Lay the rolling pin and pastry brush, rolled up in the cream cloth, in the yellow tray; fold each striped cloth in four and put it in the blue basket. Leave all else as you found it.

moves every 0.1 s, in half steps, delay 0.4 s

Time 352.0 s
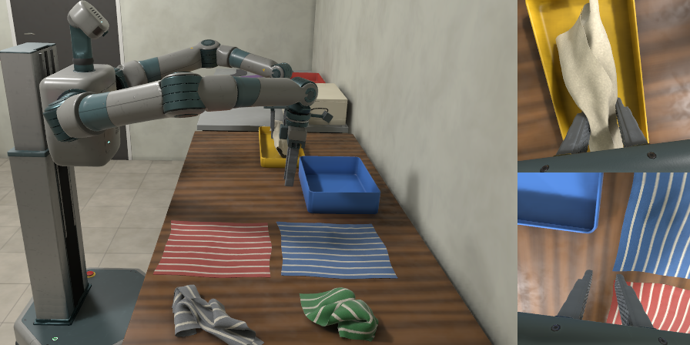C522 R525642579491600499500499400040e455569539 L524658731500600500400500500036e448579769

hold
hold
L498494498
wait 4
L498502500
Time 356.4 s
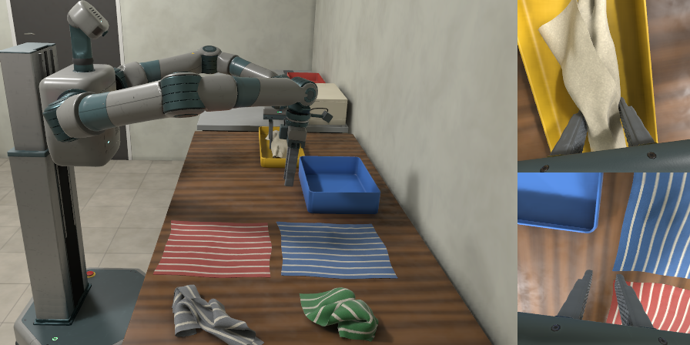C522 R525642578491600499500500400040e455569539 L524669732500600500400500500046e449584770

L498500500
hold
hold
hold
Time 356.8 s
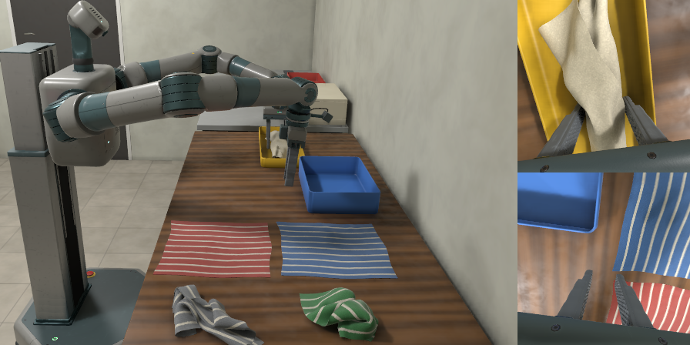C522 R525642578491600499500500400040e455569539 L524669732500600500400500500075e449584770

hold
hold
L498484500
L498468500
L498446500
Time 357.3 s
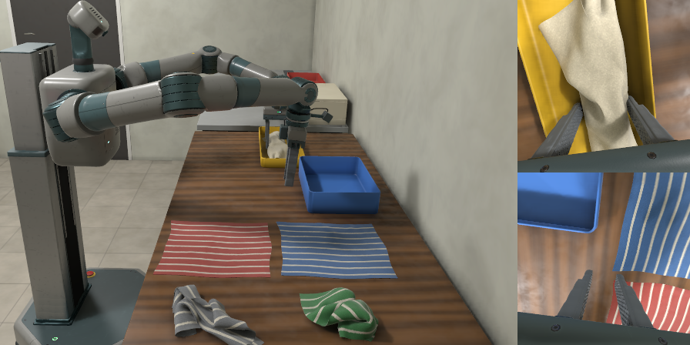C522 R525642578491600499500500400040e455569539 L524669732500600500400500500075e449585770

L498434500500498498500
L497426495
L497422491
L494424485
L493424479
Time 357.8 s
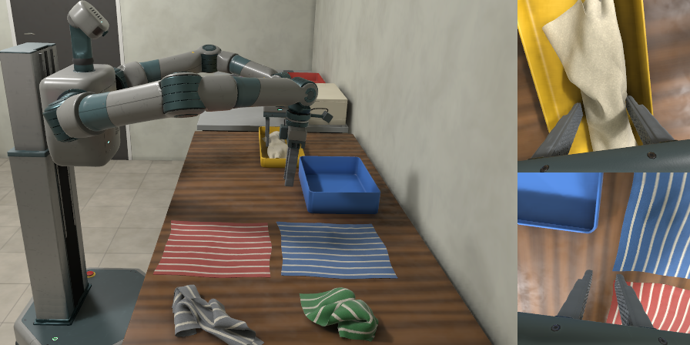C522 R525642578491600499500499400040e455569539 L524664732500600500400500500075e448582770

L492426474
L492424472e504462478
L492426472e504462476
L493428470
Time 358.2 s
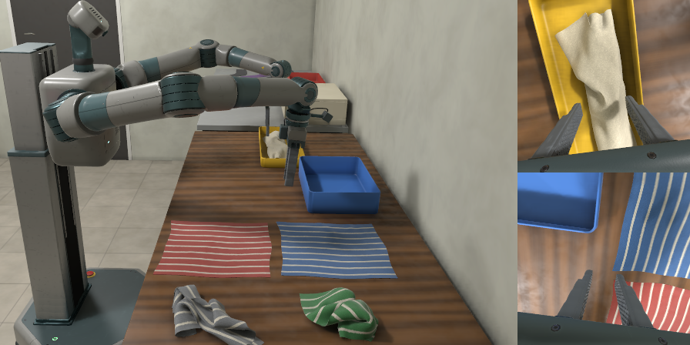C522 R525642578491600499500499400040e455569539 L523652731501600500400501499075e447576770

L492438474
L493450479
L494468487
hold
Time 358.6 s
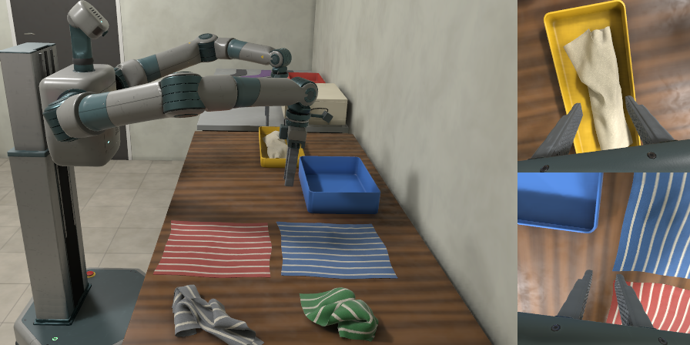C522 R525642578491600499500499400040e455569539 L522640726501600500400501499075e447569767

hold
hold
hold
hold
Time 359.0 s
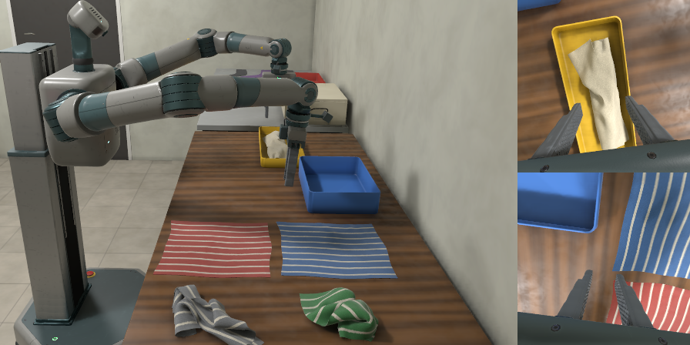C522 R525642578491600499500500400040e455569539 L522632723501600500400501499075e447566765

L497506481502500500520
L497516459506500501500
L496528428512500500500
L495536408518500501500
L493540395520502501500
L494542391522502502500e553498393
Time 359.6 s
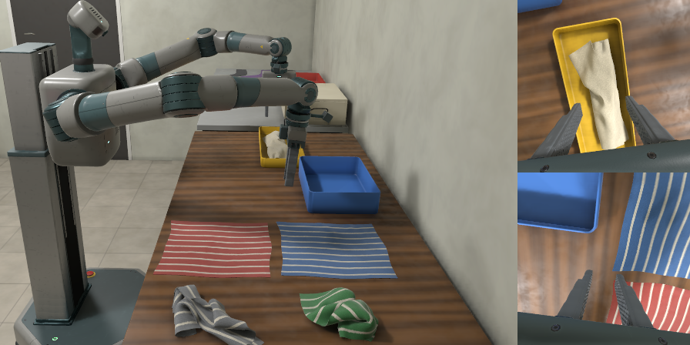C522 R525642579491600499500499400040e455569539 L522632722500600501400500499095e448566764

L494544391522500500500
L494546393522500500500
L493548395520500499500
L491552397520500499500
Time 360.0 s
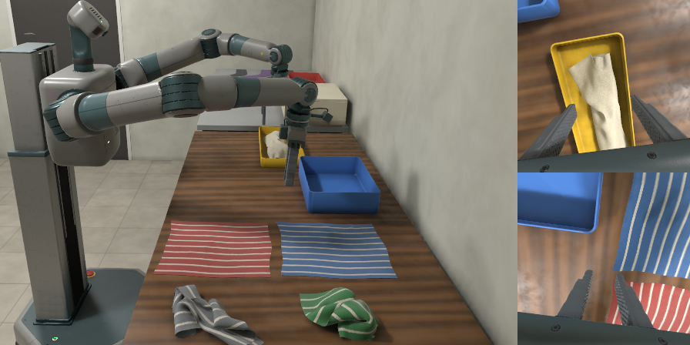C522 R525642578491600499500500400040e455569539 L521638707500599510400500500095e455566751

L491554399520500499500
L488556401522500500500
L490548413518500499500
L492540430514502498500
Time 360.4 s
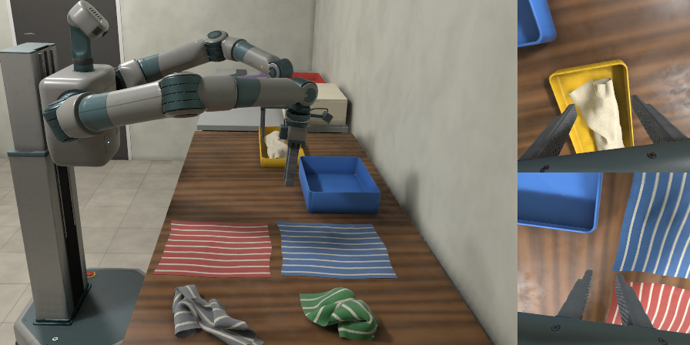C522 R525642578491600500500500400040e455569539 L520646689500597523400500500095e462567732

L495524459508500499500
hold
L498502498502500500500
hold
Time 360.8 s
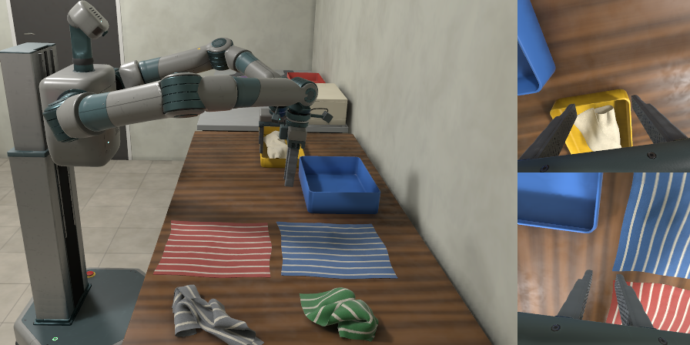C522 R525642578491600500500500400040e455569539 L519655673499594534400500499095e466572713

L498498502
hold
hold
hold
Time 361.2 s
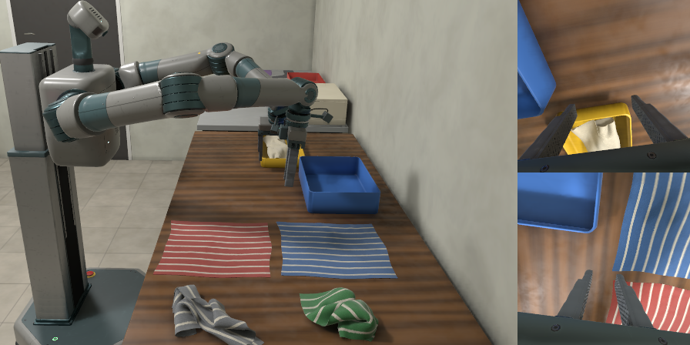C522 R525642578491600500500500400040e455569539 L519658670500593537400500500095e467574709

L497498504
hold
hold
hold
L502492512494500499495
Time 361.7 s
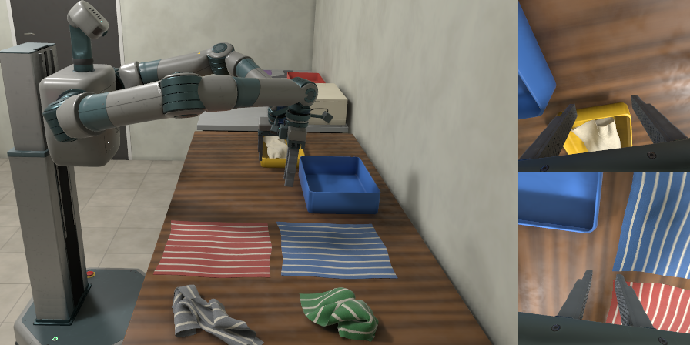C522 R525642578491600500500500400040e455569539 L518658670500593537400500500095e467574709

L508486524490500498500
L516478539484500499495
L520474550480500499500
L523478559478500500495
L522484563478500500500
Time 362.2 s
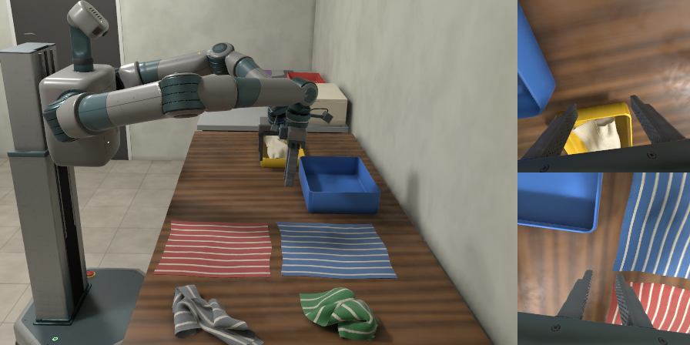C522 R525642578491600500500500400040e455569539 L519657670500593536400500500090e467573712

L522494564480500501495e488508571
L521504566480500499500
L520516564482500499495
L516526560482500499500
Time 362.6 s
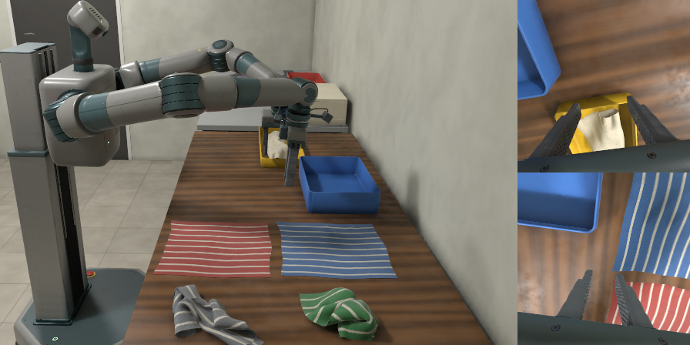C522 R525642578491600500500500400040e455569539 L522654678500597526400500500080e465572724

L511534544488500500495
L508534528492500499500
L502524512496500499495
hold
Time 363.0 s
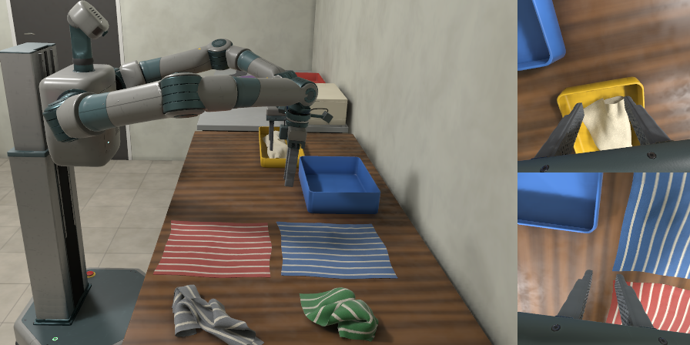C522 R525642578491600500500500400040e455569539 L526655689500599515400500500070e463575736

L498502502500500500495
L498498502
L498498502500500500495
hold
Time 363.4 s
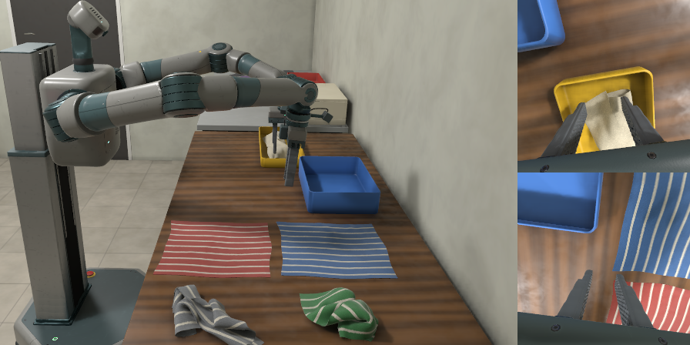C522 R525642578491600500500500400040e455569539 L528660693500600510400500500060e463578740

L498498502500500500495
hold
L498498500500500500495
hold
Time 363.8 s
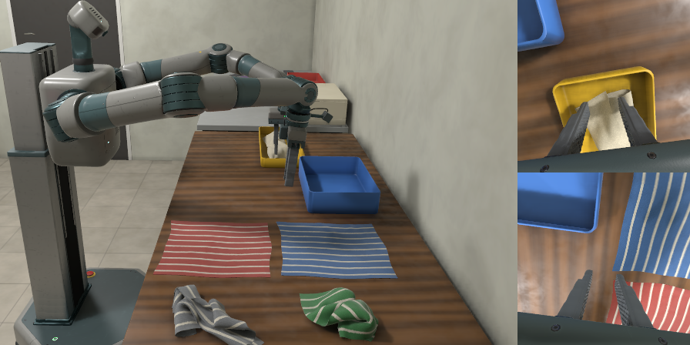C522 R525642578491600500500500400040e455569539 L528660693500599510400500500050e463578740

L498498500500500500495
hold
L498498502500500498497
L498500502
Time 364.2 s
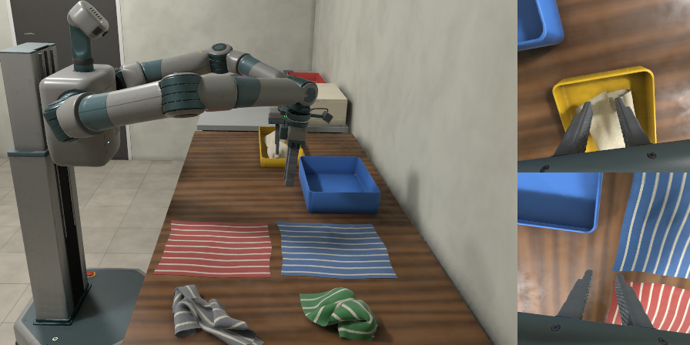C522 R525642578491600500500500400040e455569539 L528660693500599510400500500040e463578740

L500506500
L500512498500498500500
L502518498
L502520498
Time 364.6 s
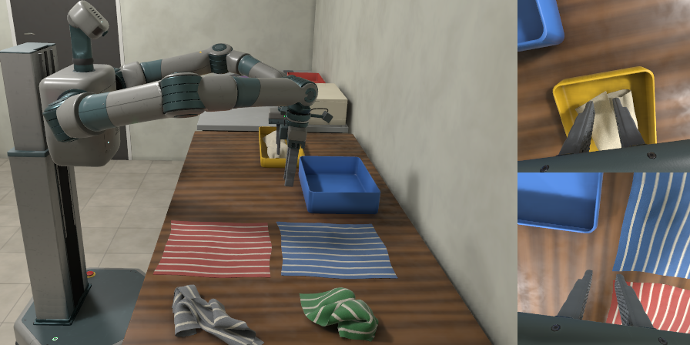C522 R525642578491600500500500400040e455569539 L528660693500599510400500500032e463578740

L502520498
L500522498
L498522498
L498518500
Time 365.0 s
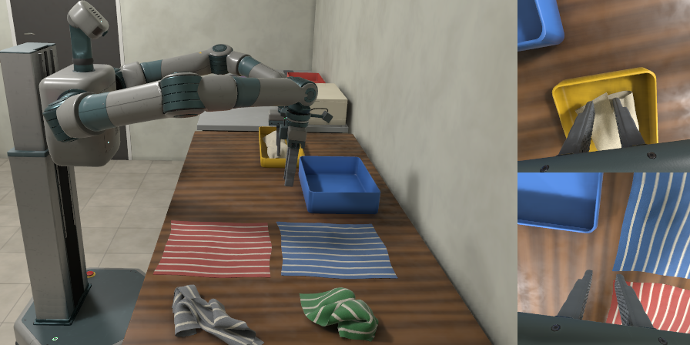C522 R525642578491600500500500400040e455569539 L528663693500599510400500499032e463580739

L498514500
hold
hold
hold
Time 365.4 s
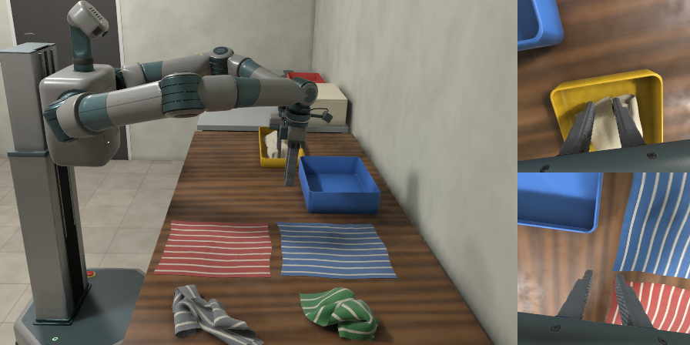C522 R525642578491600500500500400040e455569539 L529667693500599510400500499032e464582739

hold
L498500502
L498502502
hold
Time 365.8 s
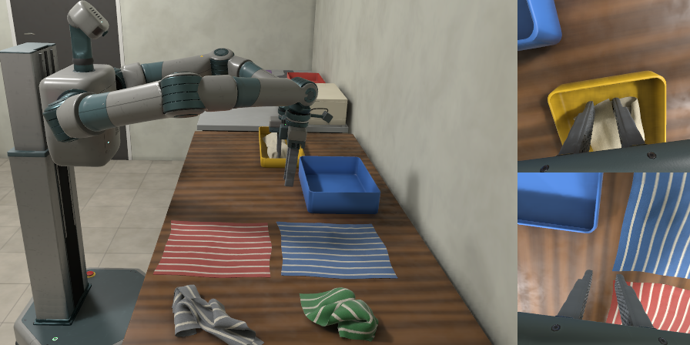C522 R525642578491600500500500400040e455569539 L529668693500599510400500499032e464583739

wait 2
L494498501500500500497
L492498501
L490498500500500500497
L490498500
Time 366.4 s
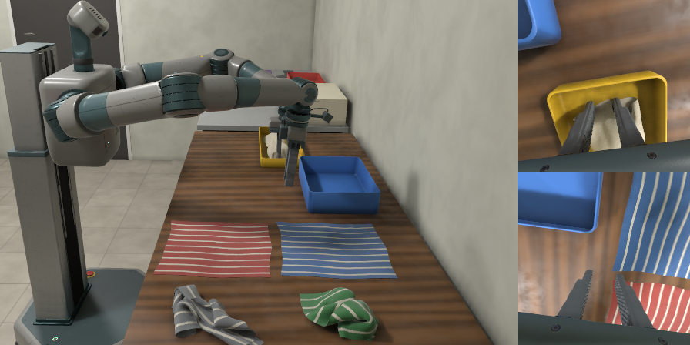C522 R525642578491600500500500400040e455569539 L529669693500599510400500499032e464583739

L490498500500500500497
L490498500
L490498500500500500497
L489498502
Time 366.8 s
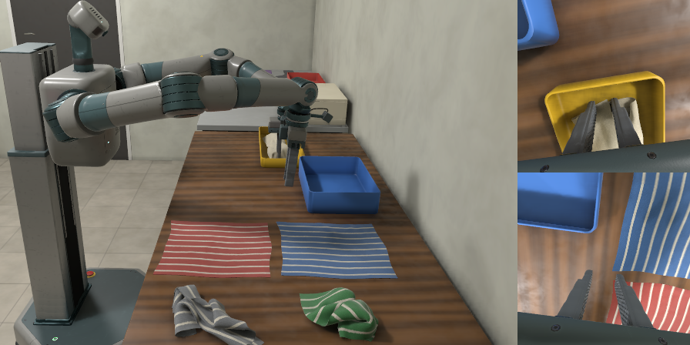C522 R525642578491600500500500400040e455569539 L528669693500599510400500499027e464583740

L489498502500500500497
hold
L494498501500500500497
hold
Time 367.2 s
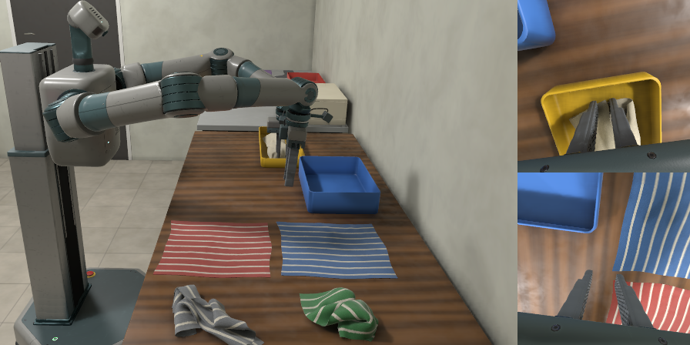C522 R525642578491600500500500400040e455569539 L526669693500599510400500499021e463582740

L496496499500500500497
hold
L498498500500500500497
hold
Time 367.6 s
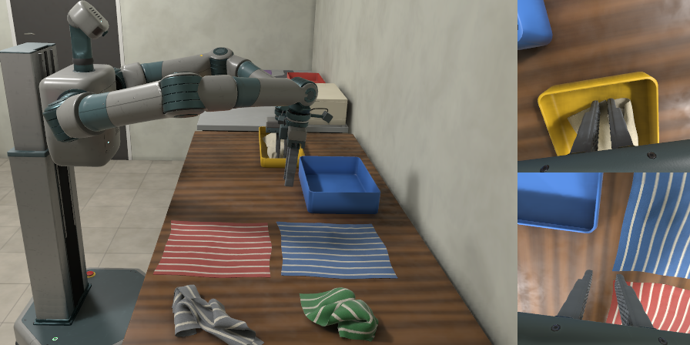C522 R525642578491600500500500400040e455569539 L526669693500599510400500499015e463582741

L498498502500500500497
L498498502
hold
hold
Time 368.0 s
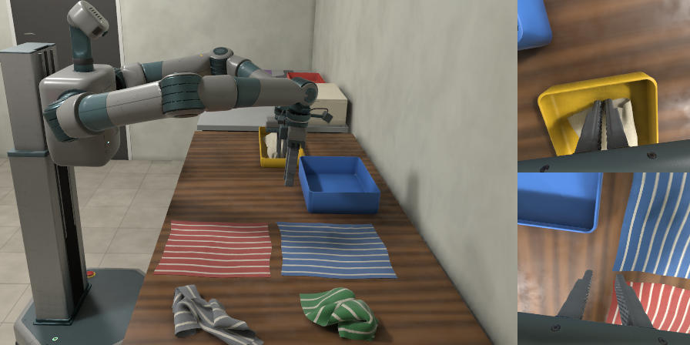C522 R525642578491600500500500400040e455569539 L526669693500599510400500499007e463582741

L498494500500500498497
L498488500
L498480500
L496476499500502500505
L496474499
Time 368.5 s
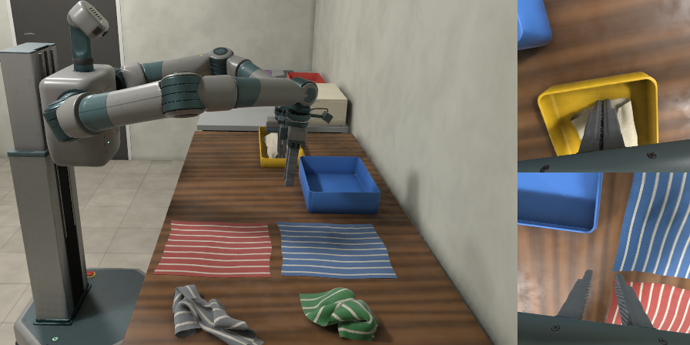C522 R525642578491600500500500400040e455569539 L526669693500599510400500499002e463582741

L494474501
L492474501
L490474500
L492476501
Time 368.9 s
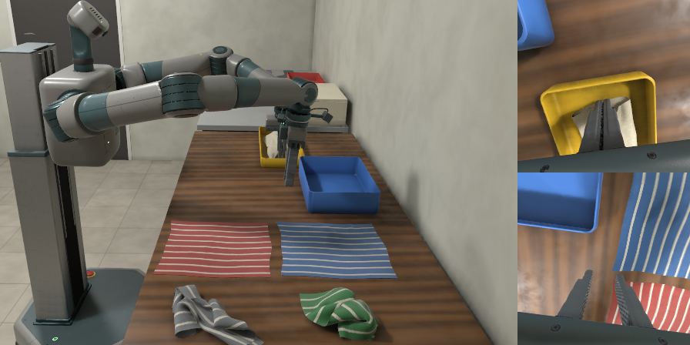C522 R525642578491600500500500400040e455569539 L525666693500599511400501500002e463580741

L492480501
hold
hold
hold
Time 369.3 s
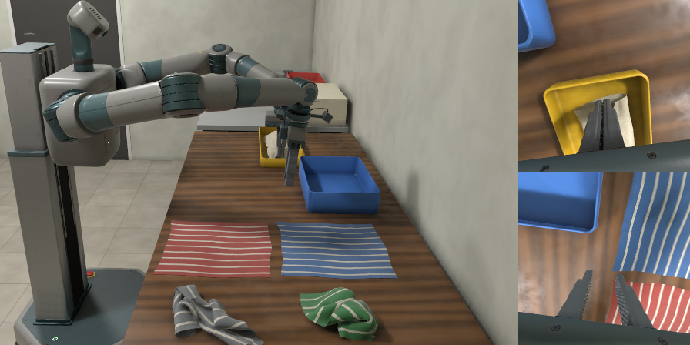C522 R525642578491600500500500400040e455569539 L525662693500599511400500500002e462578742

hold
hold
L492496501499500504500
L486494500501498508500
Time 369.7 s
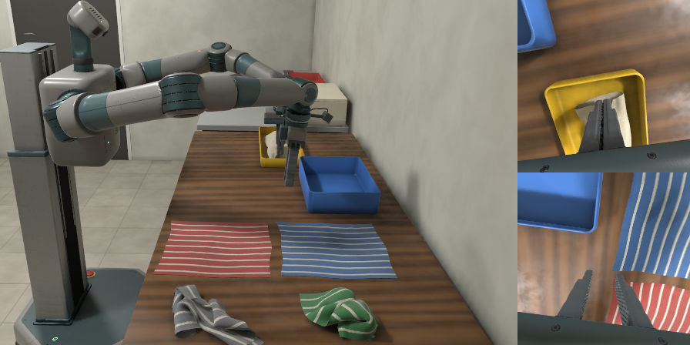C522 R525642578491600500500500400040e455569539 L524660693500599511400500500002e462577742

L478494498499498516500
L472494497499498520500
L466496498500498524500e511510473
L464498498500498524500
L465502500500496524500
L467506501500496522500
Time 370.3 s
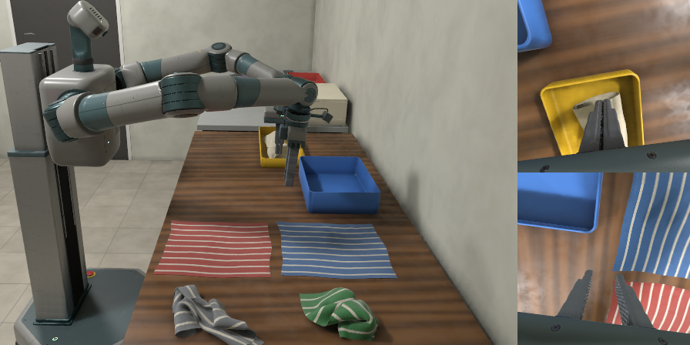C522 R525642578491600500500500400040e455569539 L521660692493599510400493499002e462578741

L470510499501498520500
L472514497499498518500
L476516500499498516500
L480518501500498514500
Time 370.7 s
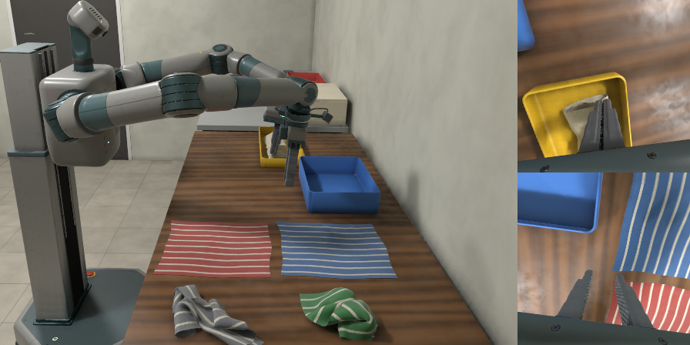C522 R525642578491600500500500400040e455569539 L516660692479597510402480497002e464579738

L484518501500500512500
L488516500500500510500
hold
hold
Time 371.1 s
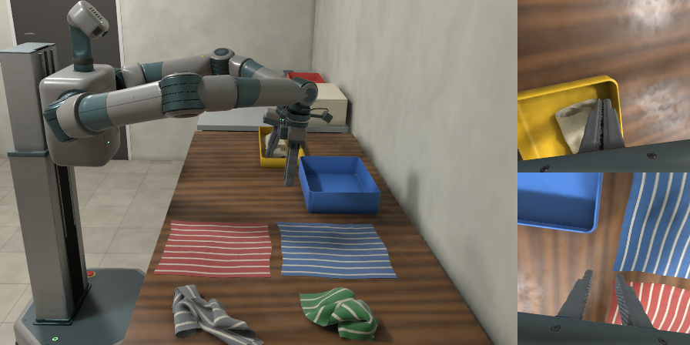C522 R525642578491600500500500400040e455569539 L512663692470595510405470496002e465583736

hold
hold
hold
L496504501
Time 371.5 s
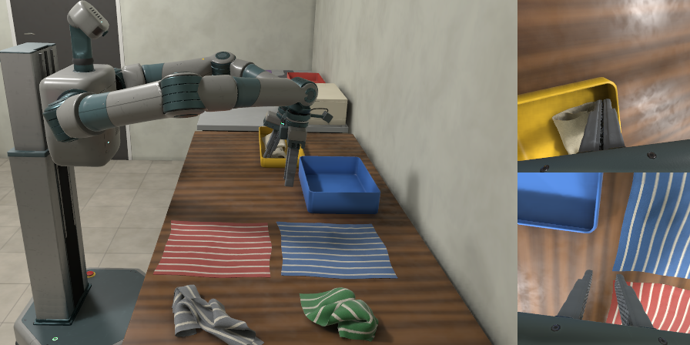C522 R525642578491600500500500400040e455569539 L511665692466593510406466496002e466585734

L496508501
L496512501
L498512500
L498510500
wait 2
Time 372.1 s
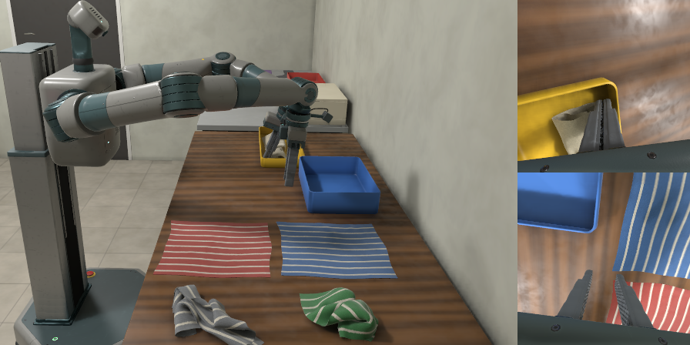C522 R525642578491600500500500400040e455569539 L511666692466593510406466496002e466586734

hold
hold
L500498502498500498512
L502498500
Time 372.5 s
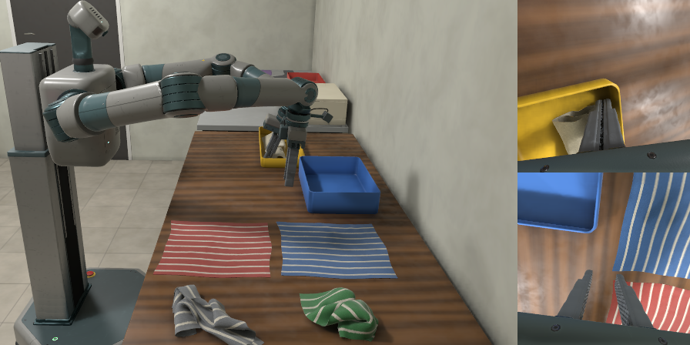C522 R525642578491600500500500400040e455569539 L511667692466593510406466496002e466587734

L504498501
L504498501500500500500
hold
hold
hold
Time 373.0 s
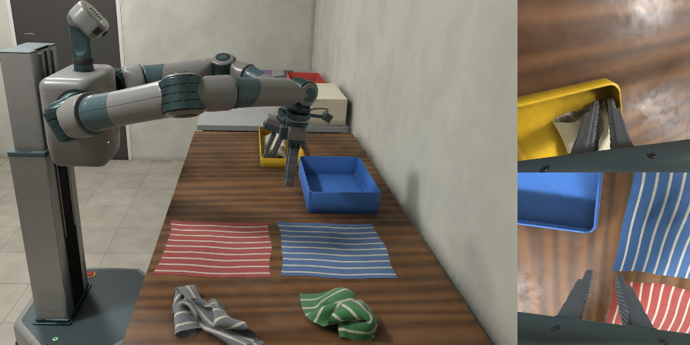C522 R525642578491600500500500400040e455569539 L511667692467594509406467497014e466587735

L500490498
L501480494
L506464489
L508456489500498500500
L510450491
